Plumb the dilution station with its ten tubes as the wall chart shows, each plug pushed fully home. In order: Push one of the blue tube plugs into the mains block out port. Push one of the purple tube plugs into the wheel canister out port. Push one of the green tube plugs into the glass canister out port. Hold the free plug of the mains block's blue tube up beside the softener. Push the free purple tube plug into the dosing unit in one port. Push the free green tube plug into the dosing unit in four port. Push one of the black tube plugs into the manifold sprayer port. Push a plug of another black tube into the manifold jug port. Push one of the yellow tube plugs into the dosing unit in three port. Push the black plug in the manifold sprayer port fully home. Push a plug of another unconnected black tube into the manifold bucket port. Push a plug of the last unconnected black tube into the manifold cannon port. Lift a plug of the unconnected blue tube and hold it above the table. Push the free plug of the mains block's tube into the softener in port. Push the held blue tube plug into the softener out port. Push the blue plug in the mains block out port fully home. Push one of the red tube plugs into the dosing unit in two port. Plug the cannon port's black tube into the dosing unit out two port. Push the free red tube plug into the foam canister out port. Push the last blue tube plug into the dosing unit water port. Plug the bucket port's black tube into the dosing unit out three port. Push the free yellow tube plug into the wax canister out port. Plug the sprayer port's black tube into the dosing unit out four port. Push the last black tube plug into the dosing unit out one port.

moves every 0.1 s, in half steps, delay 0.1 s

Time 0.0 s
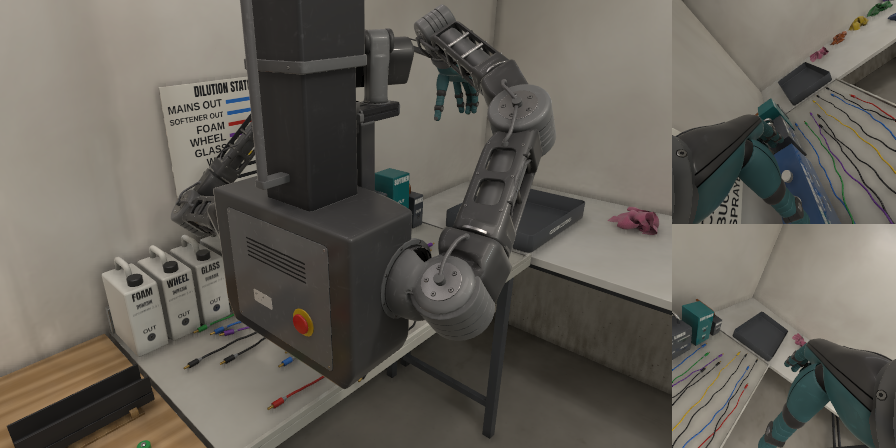C523 R569557556500600500569500572096t515488623i521606624m504606625r487607622e578545458 L478605601499600499431499428096t515512623i521394624m504394625r487393622e403619554

hold
Lm500502500
Li498500500m500519499r500511501
Li496500500m500544485r500542494
Li495500500m501555462r502563467
Lm502541456r503551448
Li498500500m502518469r503524456
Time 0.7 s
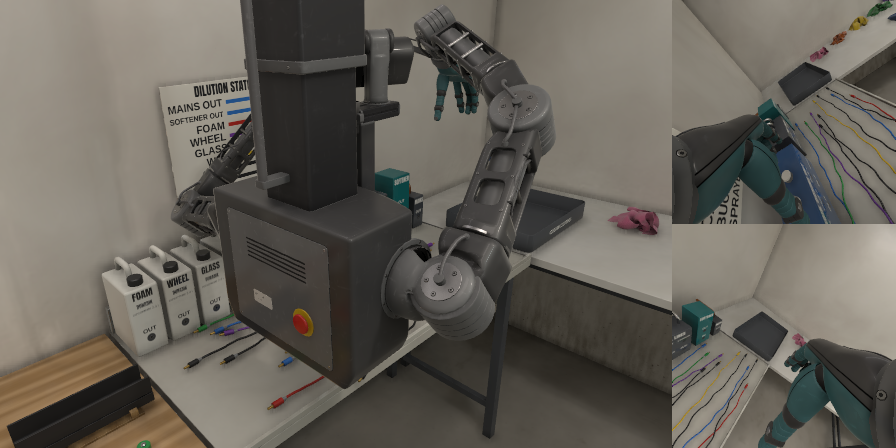C523 R569557556500600500569500572096t515488623i521606624m504606625r487607622e578545458 L478605601499600499431499428076t515512623i517395624m505447599r488449603e403619554

Lm501504487r501504478
Lm500501494r500501493
Lm500500495r500499496
Rm500498500 Lr500499497
Ri498500500m500481499r500489501
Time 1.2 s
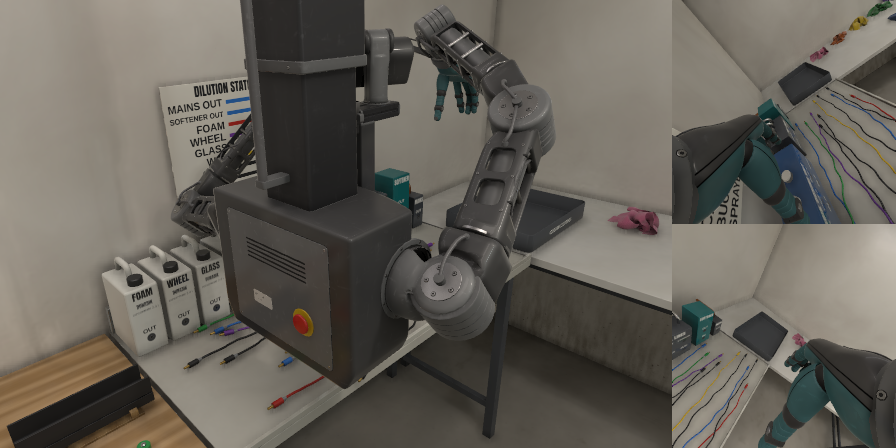C523 R569557556500600500569500572096t515488623i521606624m504606625r487607622e578545458 L478605601499600499431499428072t515512623i516395624m506456575r490460567e403619554

Ri496500500m500456485r500458494
Ri495500500m502445462r502437467
Rm502459456r503449447
Ri498500500m502482469r502478457
Rr501496479
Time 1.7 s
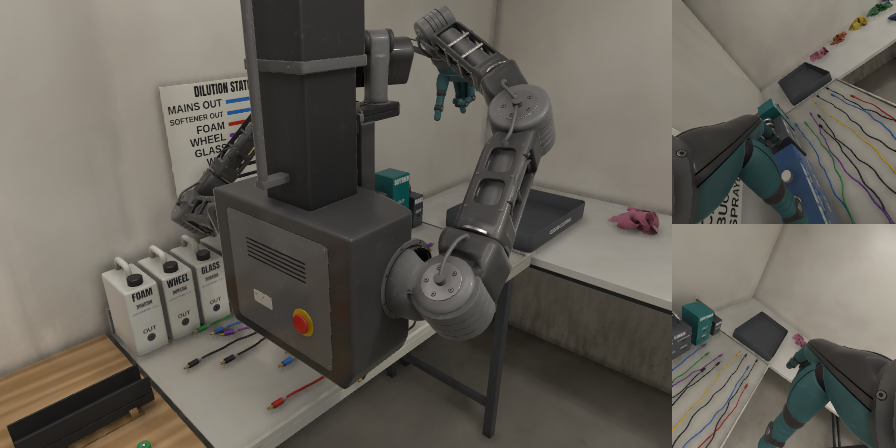C523 R569557556500600500569500572074t515488623i516605624m505548591r489543591e578545458 L478605601499600499431499428072t515512623i515395624m506456574r490460566e403619554

Rm500499494r500499493
Rm500500495r500500495
R500496500 L500496500
R500488500e500488500 L500488500e500488500
R500478500e502476500 L500478500e500478500
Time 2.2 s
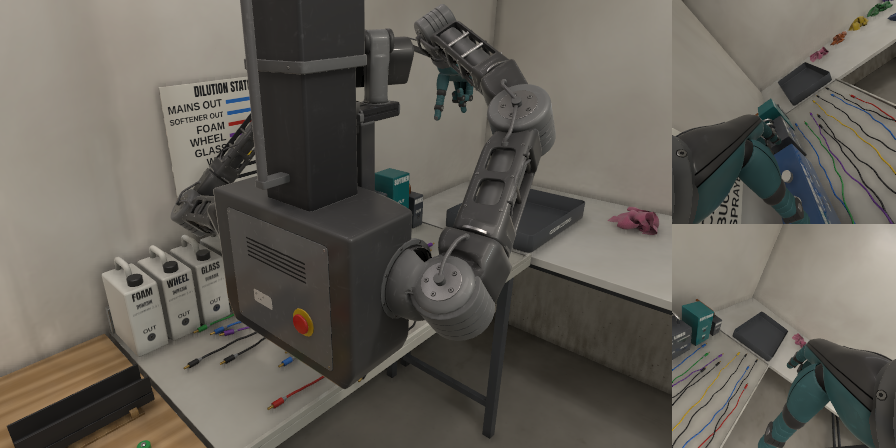C523 R569556556500600500569500572072t515488623i516605624m506544574r490540566e578545459 L478605601499600499431499428072t515512623i515395624m506456574r490460566e403619554

R500466500e502464500 L500466500e500468500
R500458500e498460500 L500458500e500458500
R500448500e492456503 L500448500e498446502
R500452500e494458503 L500452500e498450502
R500458500e498460500 L500456500e500458500
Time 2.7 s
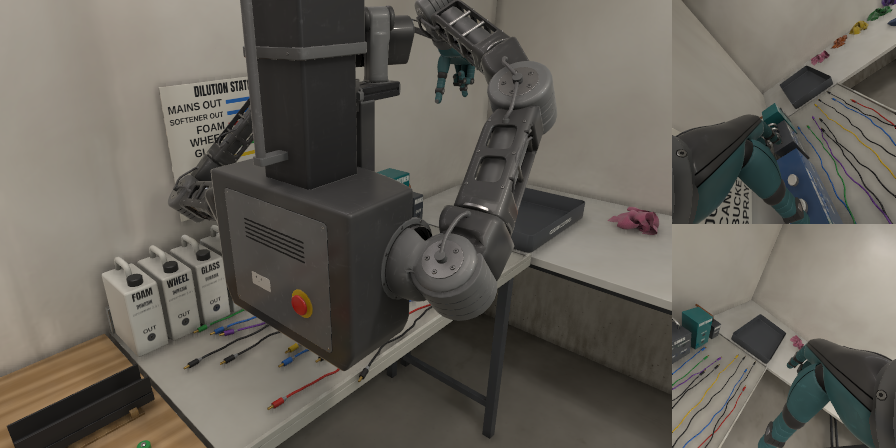C523 R569547556500600500569500572072t515488623i516605624m506544574r490540566e577536459 L478595601499600499431499428072t515512623i515395624m506456574r490460566e403609554

R500460500e500460500 L500460500e500460500
R500460500e502460500 L500462500e500462500
R500460502e500458500 L500460502e500460500
R500458500e500458500 L500458500e500458500
R500458500e500458500 L500458500e500458500
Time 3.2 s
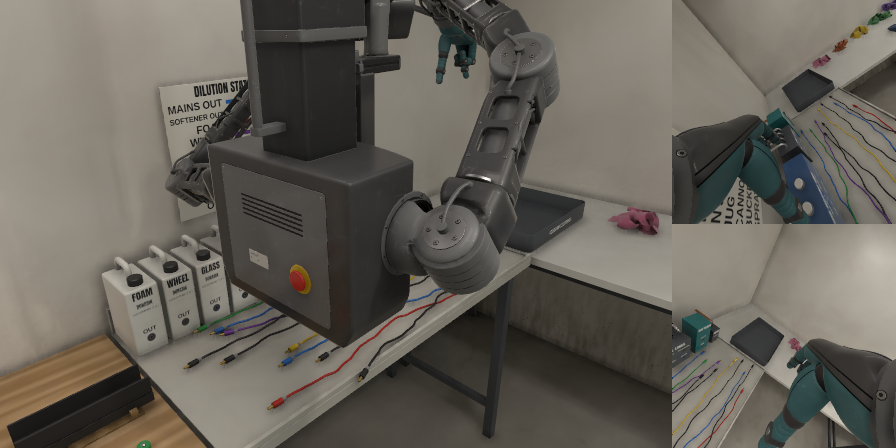C523 R569534556500600500569500572072t515488623i516605624m506544574r490540566e577525459 L478583601499600499431499428072t515512623i515394624m506456574r490460566e403598555

R500460500e500458500 L500458500e500460500
R500462500e502460500 L500462500e500462500
R500460500e502460500 L500460500e500460500
R500460500e502460500 L500460500e500460500
R500458500e500458500 L500456500e500458500
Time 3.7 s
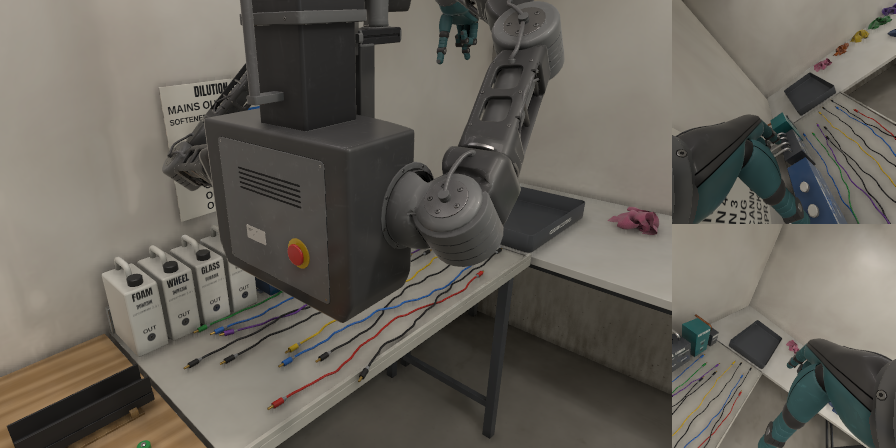C523 R569523556500600500569500572072t515488623i516605624m506544574r490540566e577514459 L478572601499600499431499428072t515512623i515394624m506456574r490460566e403587555

R500458500e500458500 L500458500e500458500
R500458500e500458500 L500460500e500460500
R500460500e500458500 L500460500e500460500
R500462500e500458500 L500460500e500460500
R500466500e504462500 L500466500e502466498
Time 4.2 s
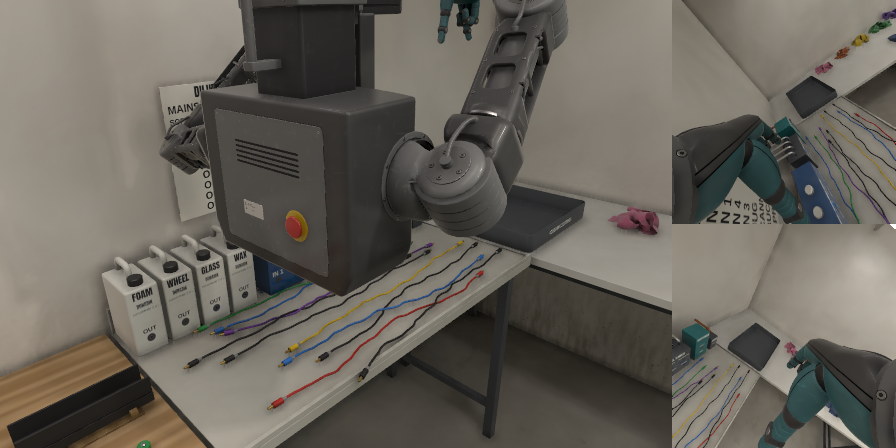C523 R569513556500600500569500572072t515488623i516605624m506544574r490540566e577503459 L478561601499600499431499428072t515512623i515394624m506456574r490460566e403576555

R500476500e508468499 L500478500e502478498
R500490500 L500490500
hold
hold
hold
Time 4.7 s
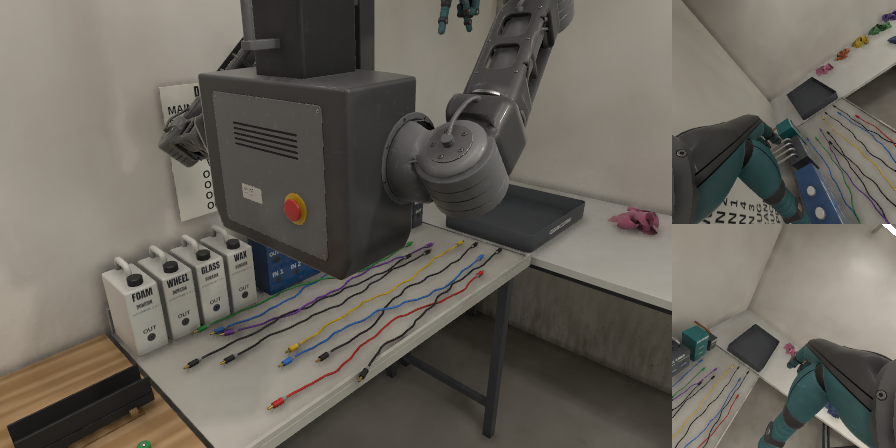C523 R569509556500600500569500572072t515488623i516605624m506544574r490540566e578497458 L478557601499600499431499428072t515512623i515394624m506456574r490460566e403571554

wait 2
L502500500
L510504503502498500500
L525510507504494500500
L540518512508492499500e492476501
L550528515510492499500e490468501
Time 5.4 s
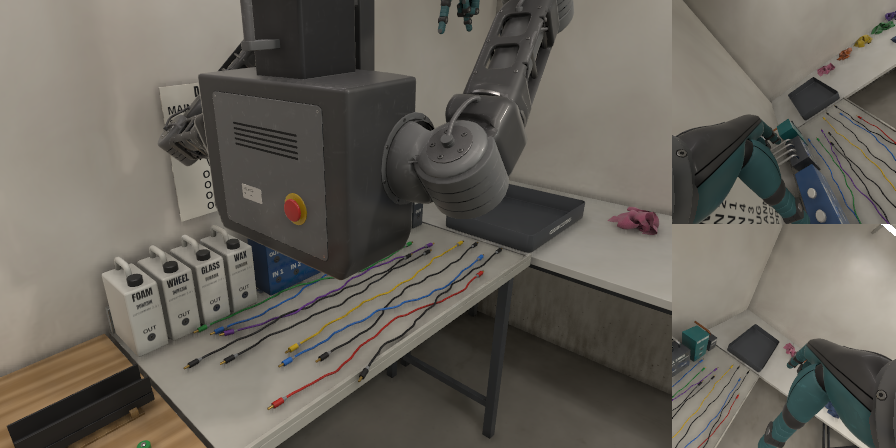C523 R569509556500600500569500572072t515488623i516605624m506544574r490540566e578497458 L481558602500600501432500426072t515512623i515394624m506456574r490460566e403570554

L560540513512492499500e490464501
L568552511514492496500e490460501
L573564506513494494500e492454503
L572580498511498493500e494450503
L567592486509502491500e494450501
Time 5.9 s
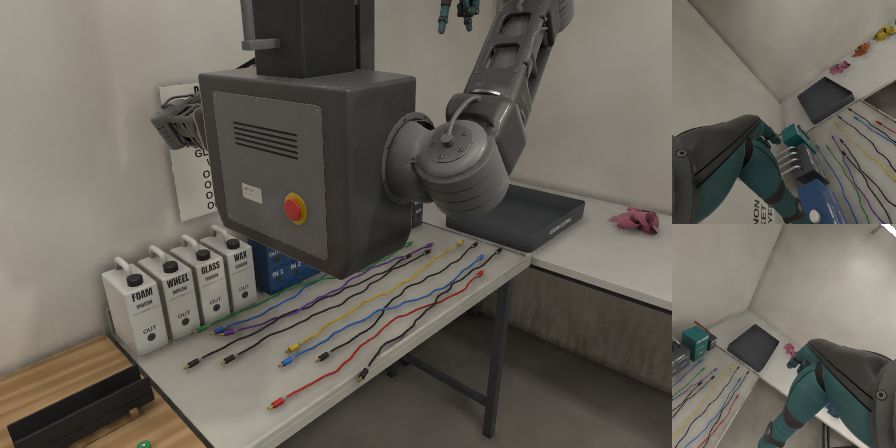C523 R569509556500600500569500572072t515488623i516605624m506544574r490540566e578497459 L497570605501599511438509422072t515512623i515394624m506456574r490460566e400558555

L559606469505508489500e496448498
L547618454499512488500e494442499
L529626438490514487500
L510626424483516488500e504436496
L490622411475516491500e506438495
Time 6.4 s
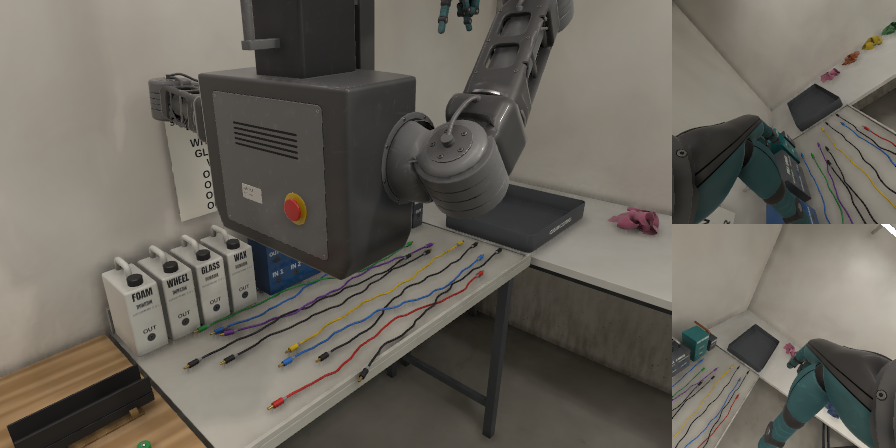C523 R569508556500600500569500572072t515488623i516605624m506544574r490540566e578497458 L510599596510599512434515427072t515512623i515394624m506456574r490460566e399543555

L471612401469514491500e507436493
L456598396465512494500e509438493
L444580398461510496500e513444492
L441564402462506498500e511450493
L442546412466502500500e511456493
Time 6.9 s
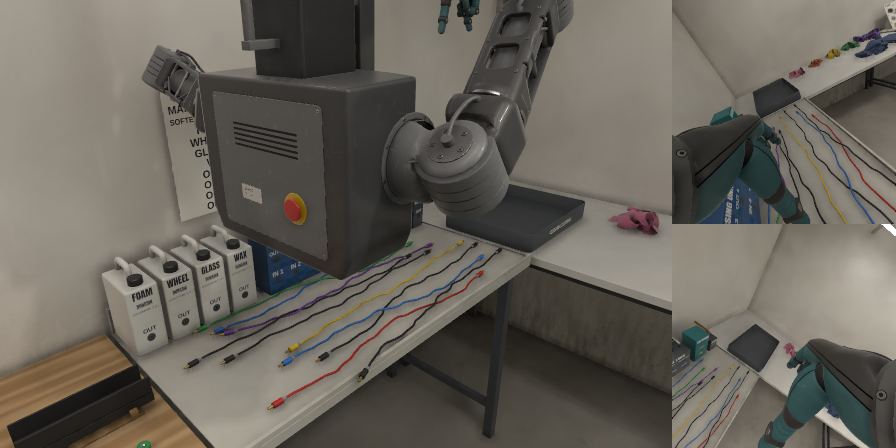C523 R569508556500600500569500572072t515488623i516605624m506544574r490540566e578497458 L501626569516597482426500432072t515512623i515394624m506456574r490460566e401528553

L447534423468502502500e513462494
L457522442474502501500e512470497
L469512461482500502500e512476499
L483506478490500501500
L493502491
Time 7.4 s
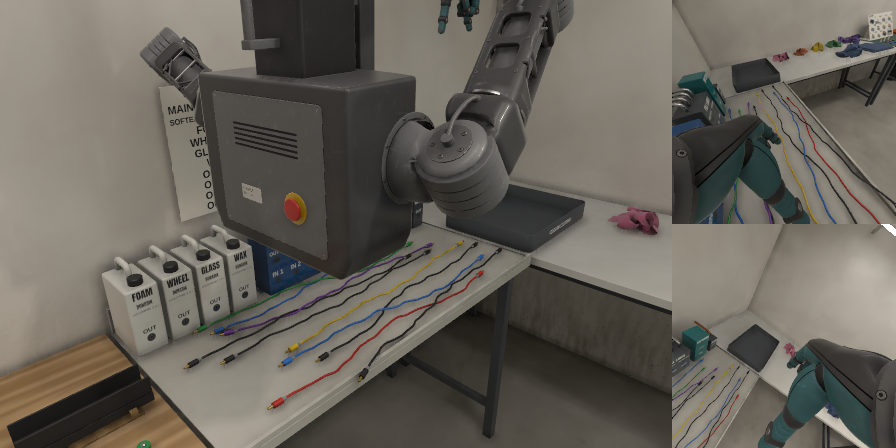C523 R569508556500600500569500572072t515488623i516605624m506544574r490540566e578497458 L488634550516589458426483435072t515512623i515394624m506456574r490460566e403519551

hold
hold
hold
hold
R496504502500500502500
R492510505501498506500
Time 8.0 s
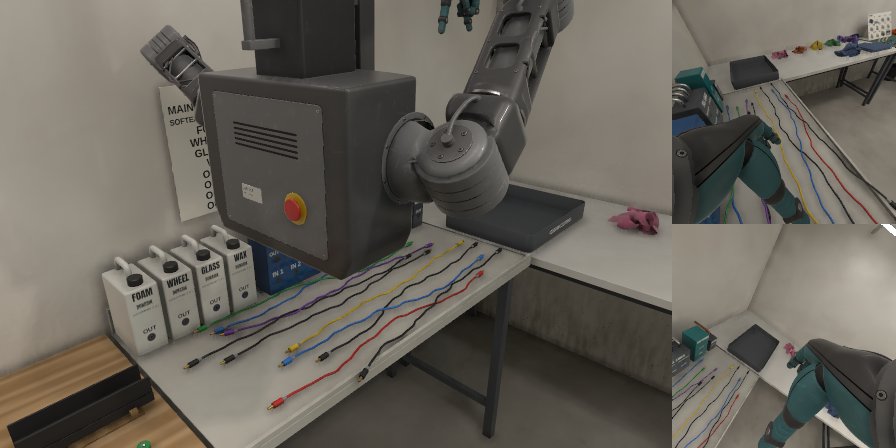C523 R569508556500600500569500572072t515488623i516605624m506544574r490540566e578497458 L488634549515589457426481436072t515512623i515394624m506456574r490460566e404519551

R487516508501496510500
R483520510502496514500
R475526513502496520500
R469532514505494524500
R463536514505494528500
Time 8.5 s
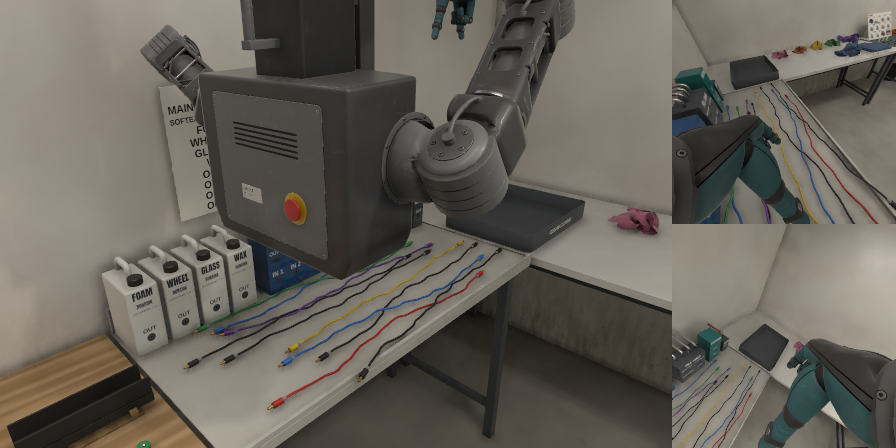C523 R564513559489599501567506574072t515488623i515605624m506544574r490540566e580500460 L488634549515589457426481436072t515512623i515394624m506456574r490460566e404519551

R457536515504494532500
R451538514502494538500
R445538510503494542500e527534505
R441534509503494546500
R438528505502496552500
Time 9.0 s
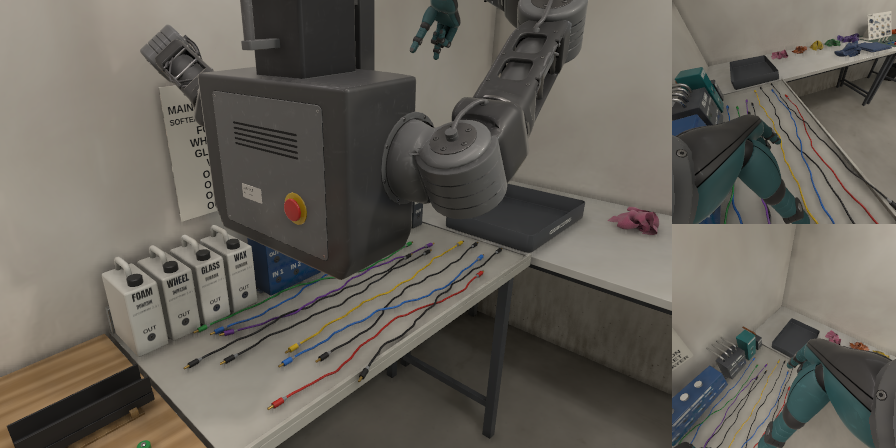C523 R551522562460591503558523578072t515488623i515605624m506544574r490540566e586508462 L488634549515589457426481436072t515512623i515394624m506456574r490460566e404519551

R436524501501498558500
R435516497497500563500
R437506493495500565500
R441494491494502569500e530564501
R448484486490504574500e530568497
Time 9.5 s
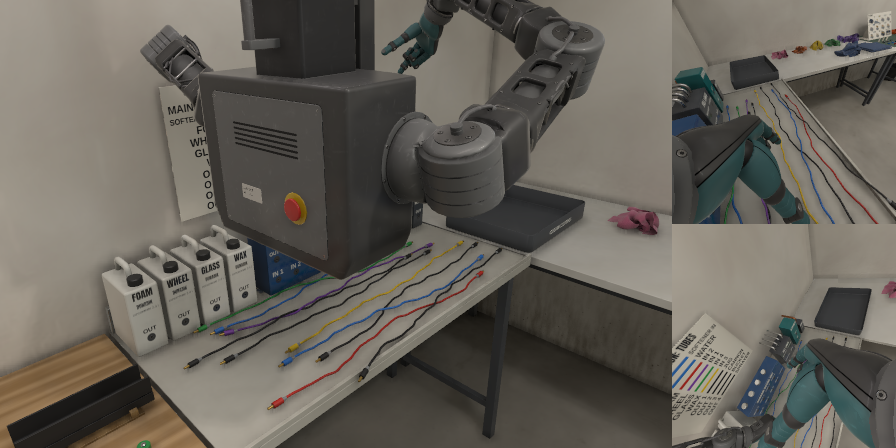C523 R533526562419558502537549579072t515488623i515606624m506544574r490540566e595523463 L488634549515589457426481436072t515512623i515394624m506456574r490460566e404519551

R460474482487504578500e528576497
R471466479483504580500e526582495
R487458477477506585500e527582487
R505452477474506587500e524588483
R526450479472506588500e518594480
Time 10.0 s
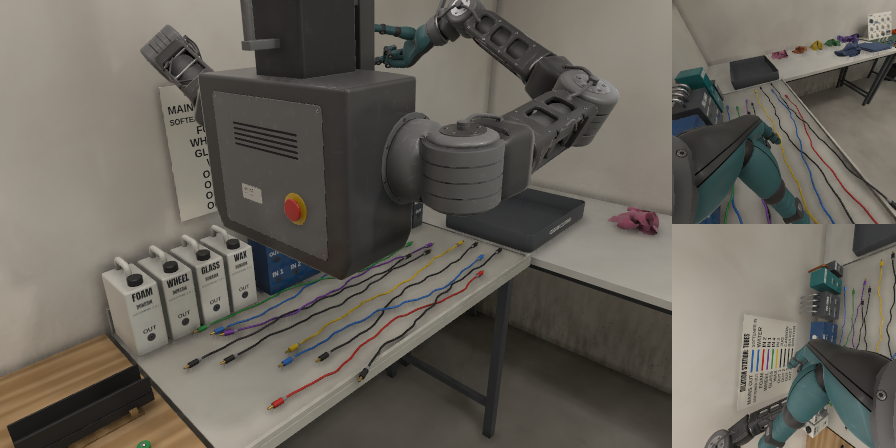C523 R522516558400491503496572569072t515488623i515606624m506544574r490540566e602542461 L488634549515589457426482436072t515512623i515394624m506456574r490460566e404518551

R544452479468504590500
R564456479464502591500 L500500500
R582468479462500593500
R598476479460500593500
R611492482458496593500
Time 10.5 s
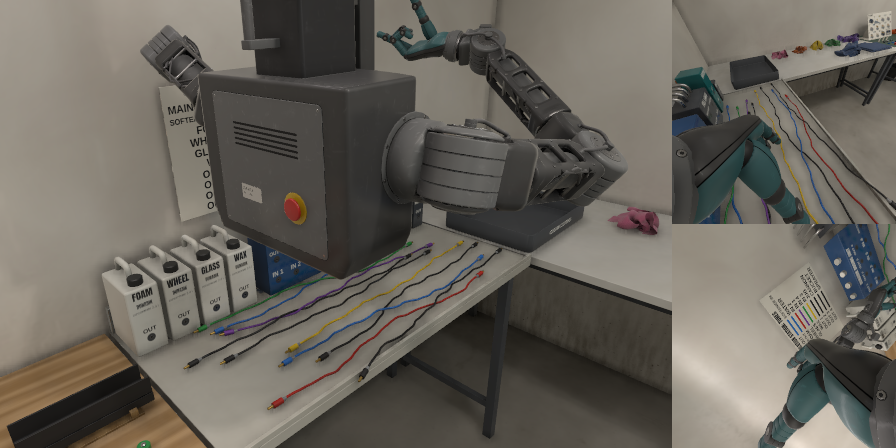C523 R537501553438424521439563548072t515488623i515606624m506544574r490540566e605567454 L488634549515589457426481436072t515512623i515394624m506456574r490460566e404519551

R621508480456494595500
R625528480456492595500
R626546476458490595500
R624564472460488593500
R617580469460488593500
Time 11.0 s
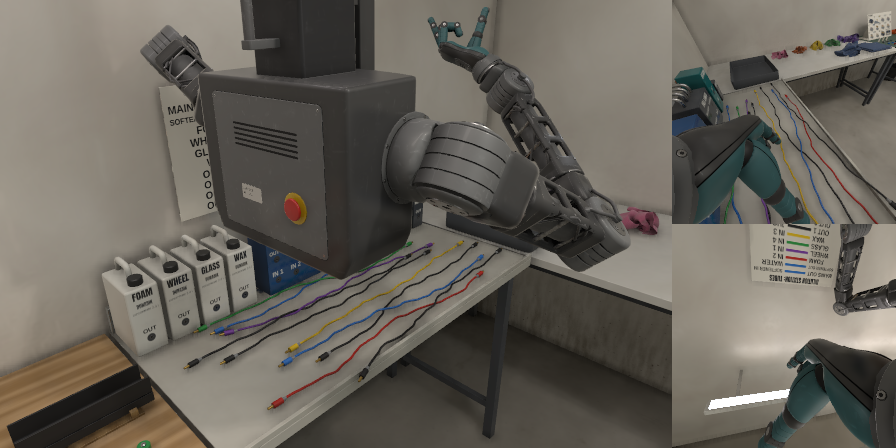C523 R568503549504414551405513530072t515488623i515606624m506544574r490540566e603591439 L488634549515589457426481436072t515512623i515394624m506456574r490460566e404519551

R609594466460488591500
R600608461462488589500
R592620456465492584500
R583628450467494578500
R574634445468496574500
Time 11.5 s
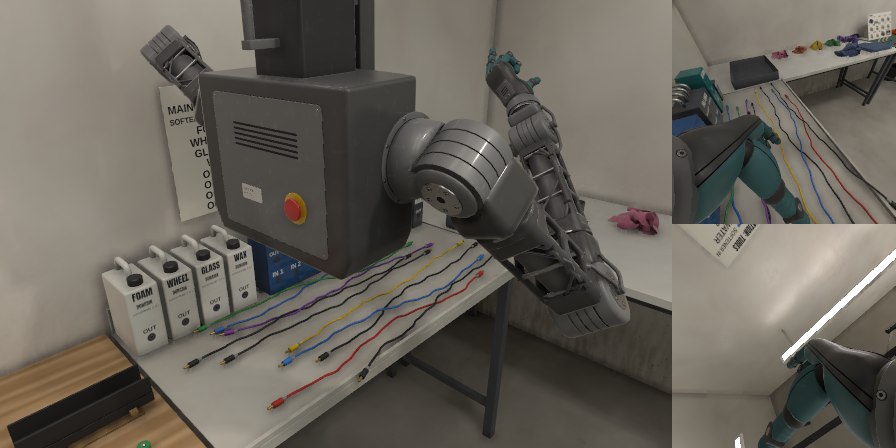C523 R601533539552471580424441528072t515488623i515606624m506544574r490540566e596608417 L488634549515589457426482436072t515512623i515394624m506456574r490460566e404519551

R570636438470500570500
R561636433469504566500
R550634428471506562500
R540628425472506557500
R529622420472506555500
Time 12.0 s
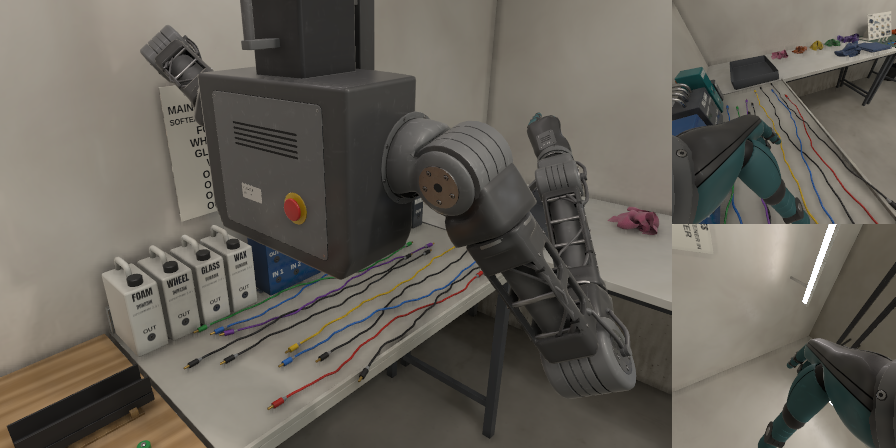C523 R619571522552528580471417548072t515488623i515606624m506544574r490540566e586615391 L488634549516589457426482436072t515512623i515394624m506456574r490460566e404519551

R519614417474508553500
R509606418474508551500
R499598420475508549500
R493588420475508547500
R487580421475508545500
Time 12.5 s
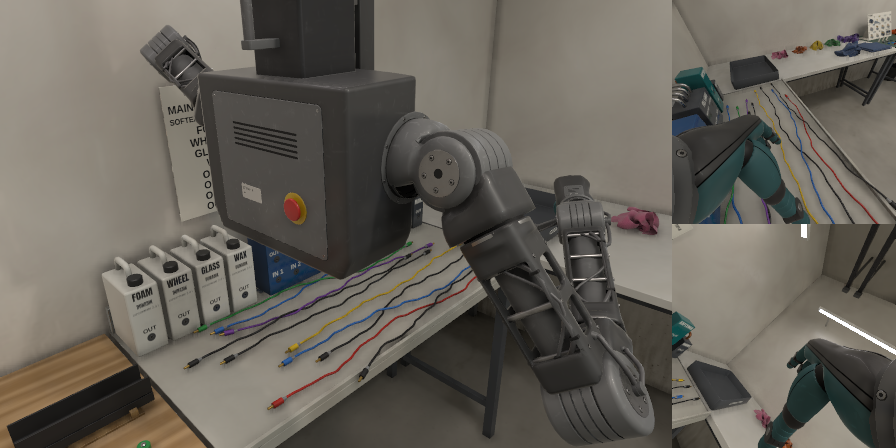C523 R622602501533567566514427567072t515488623i515606624m506544574r490540566e578610369 L488634549515589457426481436072t515512623i515394624m506456574r490460566e404519551

R479570424477508543500
R476564426476508541500
R472556431476508539500e488460449
R471548435478508537500e495456454
R467542439478506533500e495456458
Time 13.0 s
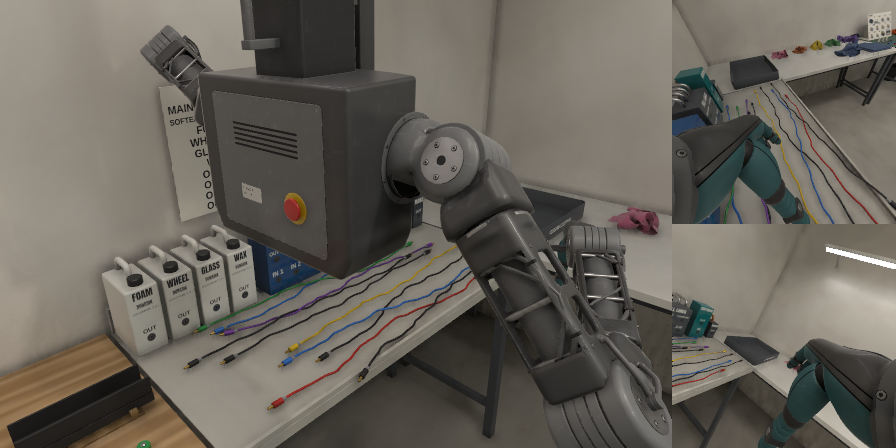C523 R615622480506587548543454578072t515488623i515606624m506544574r490540566e572601353 L488634549515589457426481436072t515512623i515394624m506456574r490460566e404519551

R465538443479506531500e496458464
R464532448481506530500e498458468
R464526452481506528500e501460472
R467522455481504526500e501464476
R467520459483504524500e504466481
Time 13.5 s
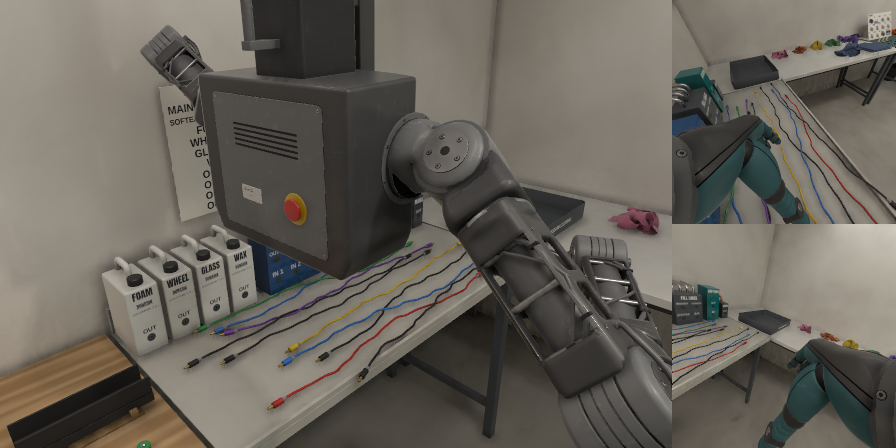C523 R606631466484593534556480580072t515488623i515606624m506544574r490540566e571590343 L488634549515589457426481436072t515512623i515394624m506456574r490460566e404519551

R468516463484504522500e504466483
R470512467486504520500e504468485
R473510473486504518500e505476489
R475510475487502513500e505478491
R479506478489502513500e505478491
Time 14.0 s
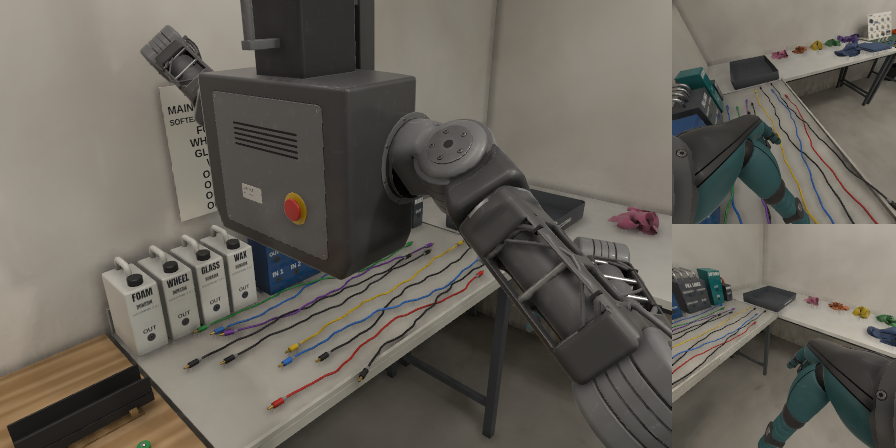C523 R597635455466592522561504579072t515488623i515606624m506544574r490540566e571582339 L488634549515589457426482436072t515512623i515394624m506456574r490460566e404519551

R482506482491502511500e505482493
R486504485493502509500e504486496
R489504489495502507500e504488498
R491502491496500504500
R496500496498500502500
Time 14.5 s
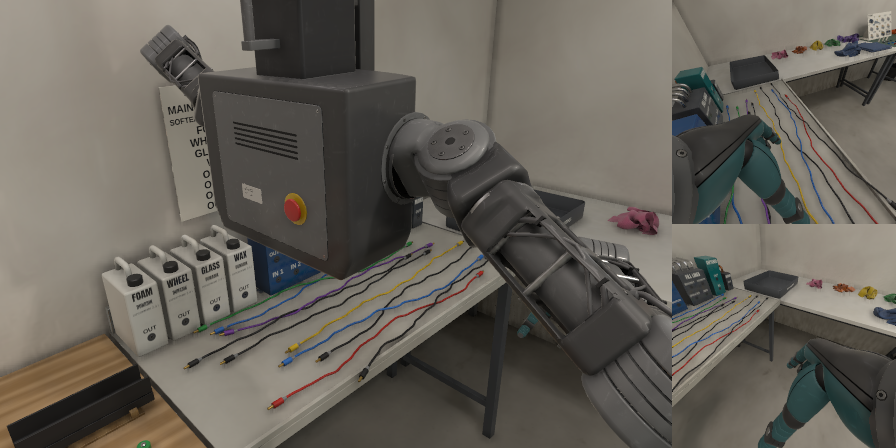C523 R591637450457589515562517577072t515488623i515606624m506544574r490540566e572577337 L488634549515589457426481436072t515512623i515394624m506456574r490460566e404519551

R498500498498500502500
hold
hold
Rt500504501i500496501e494508501 Lt500496501i500504501
R500500502500500498500t500512501i500489501 L500500500498500502500t500488501i500511501
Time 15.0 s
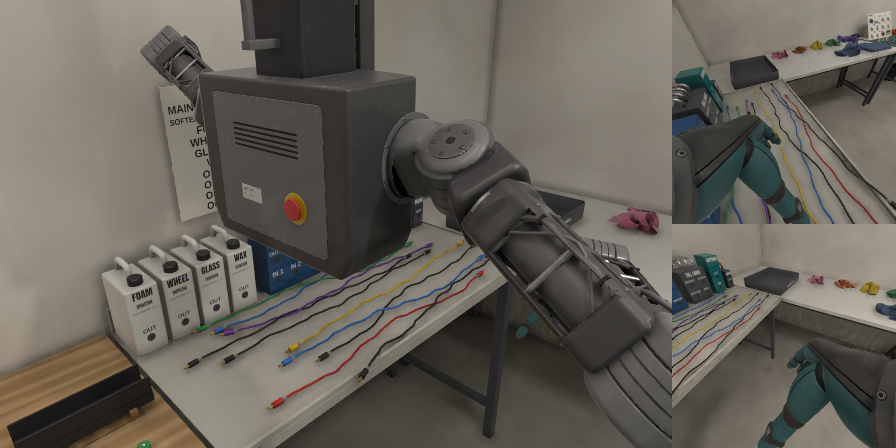C523 R591637449455589514561519577072t515488623i515606624m506544574r490540566e572577337 L488634549515589457426481436072t515512623i515394624m506456574r490460566e404519551

Rt500512501i500488501e492512501 Lt500488501i500512501
Rt500512499i500486495 Lt500488499i500514495
Rt500510493i500487487 Lt500490493i500513487
Rt500512486i500487483 Lt500488486i500513483
Rt501511484i501490488 Lt501489484i501510488
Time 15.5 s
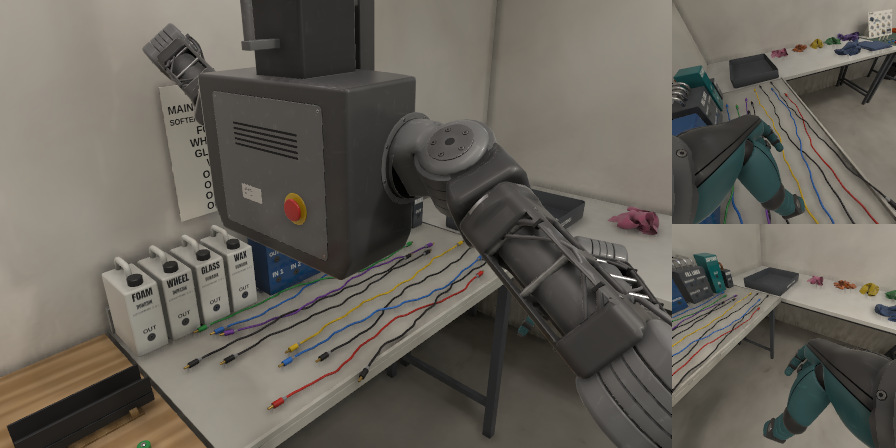C523 R591637450456589514562519577044t515505623i516585620m506544574r490540566e571579337 L488634549515589456426480436044t515495623i516415620m506456574r490460566e405518552

Rt501511489i501490495 Lt501489489i501510495 B502500502
Rt501512494i501490499 Lt501488494i501510499 B504500506
Rt501510498i501495500 L502500502t501490498i501505500 B508500510
Rt501509499i501495500 Lt501491499i501505500 B512499515
Rt499498500i500498499 Lt499502500i500502499 B516499519
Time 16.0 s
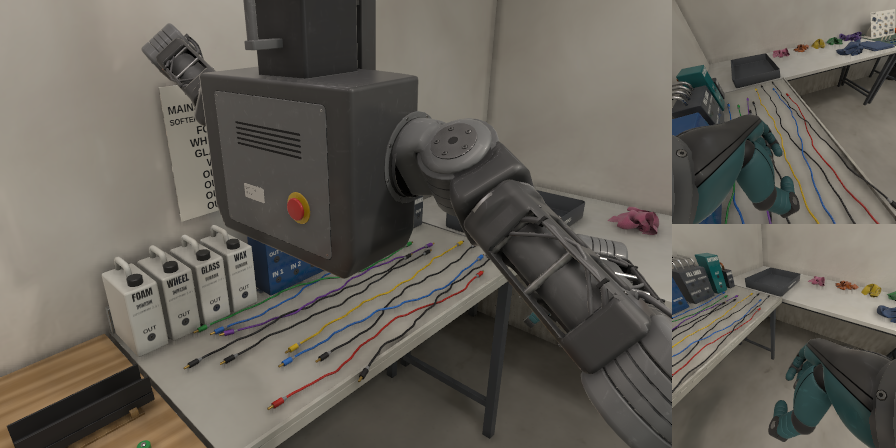C523 R592637452456589513560519577018t517523607i517569608m506544574r490540566e574579340 L487634550515589456427480435018t517477607i517431608m506456574r490460566e404518552

Rt500502498i501491496m500500498r500500498 Lt499498498i501509496m500500498r500500498 B520499524
Rt501500500i500498500m500500501r501500500 Lt501500500i500502500m500500501r499500500 B524498528
Rt501503500m500500501r500500501 Lt501497500m500500501r500500501 B528497532
Rt500501500i500500501m500500501r500500501 Li500500501r500500501 B531497536
Rt500508498i501492497m500500498r500500498 Lt500492498i501508497m500500498r500500498 B535495540
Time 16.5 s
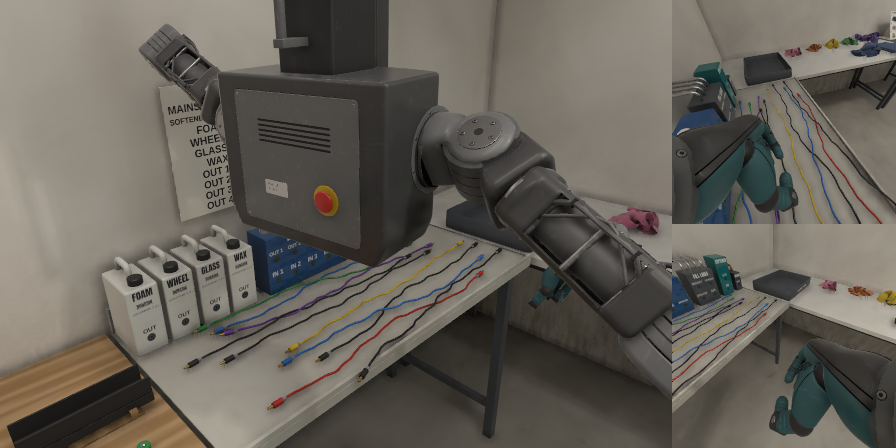C523 R599637469455589509553519583013t518527606i518565607m506543574r490540566e591579355 L486634557519589458433480428012t517473606i518435607m506457574r490460566e403518551

Rt500502500i500498500m500501500r500500499 Lt500498499i500502499m500500499r500500499 B539493544
Ri500502501m500500501r500500501 Lt500500501i499497501m500500501r500500501 B543492547
Ri499505502r500500501 Li499495502r500500501 B547489550
Lm500500501 B550486553
B554483556
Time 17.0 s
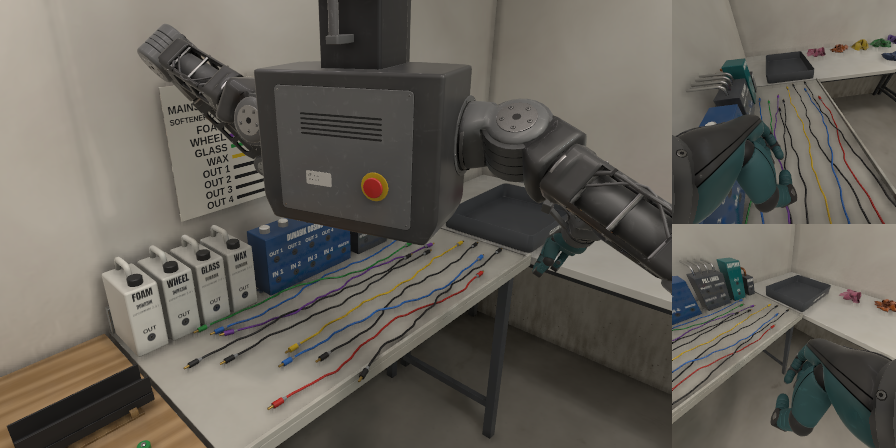C523 R609637501454589501539519590010t518529606i518564608m506543574r490540566e621579387 L484634568526589462446480418010t517471606i518436607m506457574r490460566e403518549

B556480559
B559476561
B560472563
B562468565
L500500500 B562464567
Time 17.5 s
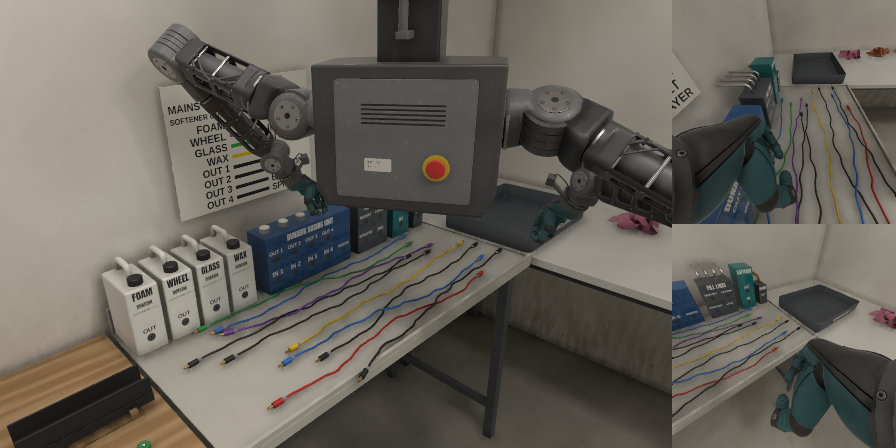C523 R623637543455589491518519597010t518529606i517565608m506543574r490540566e659579435 L486634581534589468465480408010t517471607i518435608m506457574r490460566e411518545

B562460568
B561456568
B560452569
B558449569
B555447569
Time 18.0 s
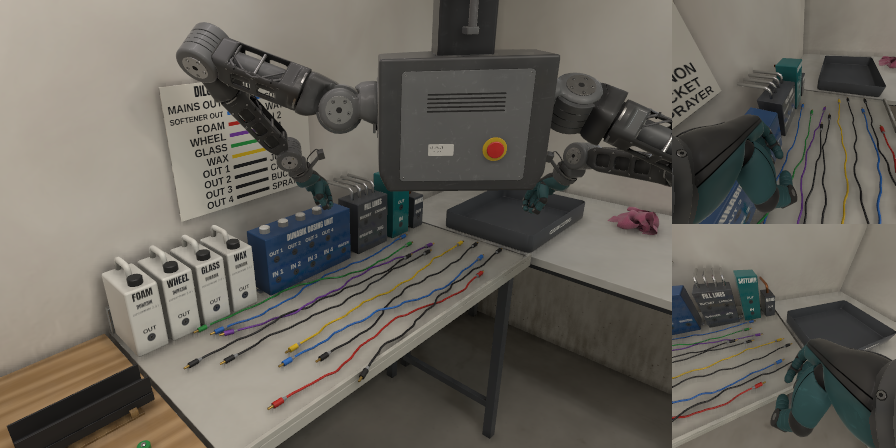C523 R636637590459589480493519598010t518529606i517565608m506543574r490540566e697579494 L493634593541589478489480403010t517471607i518435608m506457574r490460566e430518539

B551444569
L500500500500500500500 B548442568
B544441567
B540441566
B536441565
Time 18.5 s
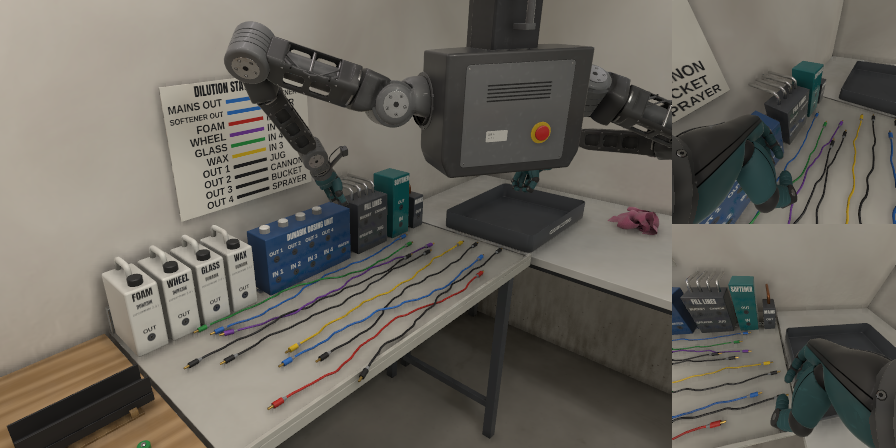C523 R644637633465589471469519593010t518529606i517565608m506543574r490540566e728579556 L505634601545589489514481403010t517471607i518435608m506457574r490460566e457518532

B531442563
B527443560
B523445558
B519448556
B516451553
